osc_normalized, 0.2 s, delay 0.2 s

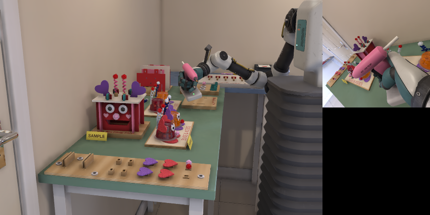R 477 -152 133, 7 90 -43, 100 -7 2, 0, tips -12 31 115, 19 33 103, 5 35 103, -9 27 76, -20 31 84. Base. Camera 551 1283 434, 2 -96 -27, -100 -2 0

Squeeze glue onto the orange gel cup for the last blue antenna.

[-0.115, 0.094, -0.105, 0.134, -0.039, 0.020, 1.00, 0.000, 0.000, 0.000, 0.000, 0.000, 0.000, 0.000, 0.000, 0.000, 0.000, 0.000, 0.000, 0.000, 0.000, 0.000, 0.000, 0.000, 0.000]
